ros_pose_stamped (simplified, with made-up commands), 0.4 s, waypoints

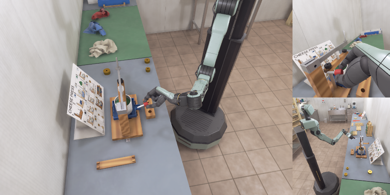R 734 -114 1100, 57 -55 -61, -55 -81 21, 7, tips 19 38 148, 21 73 150, 8 54 76, -13 52 68. Base. Camera 1307 310 1969, -53 -39 -75, -58 82 -3
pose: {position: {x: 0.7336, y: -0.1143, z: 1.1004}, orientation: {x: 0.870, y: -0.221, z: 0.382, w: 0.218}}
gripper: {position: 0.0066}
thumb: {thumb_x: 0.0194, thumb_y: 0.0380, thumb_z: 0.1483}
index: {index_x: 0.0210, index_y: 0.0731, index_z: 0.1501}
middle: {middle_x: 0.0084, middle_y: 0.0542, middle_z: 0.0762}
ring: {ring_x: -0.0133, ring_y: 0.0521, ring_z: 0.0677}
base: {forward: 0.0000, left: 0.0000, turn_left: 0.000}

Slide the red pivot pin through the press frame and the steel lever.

pose: {position: {x: 0.7750, y: -0.1360, z: 1.1111}, orientation: {x: 0.801, y: -0.354, z: 0.441, w: 0.195}}
gripper: {position: 0.0000}
thumb: {thumb_x: 0.0206, thumb_y: 0.0526, thumb_z: 0.1442}
index: {index_x: 0.0232, index_y: 0.0591, index_z: 0.1458}
middle: {middle_x: 0.0083, middle_y: 0.0536, middle_z: 0.0764}
ring: {ring_x: -0.0133, ring_y: 0.0515, ring_z: 0.0680}
base: {forward: 0.0001, left: 0.0000, turn_left: 0.000}
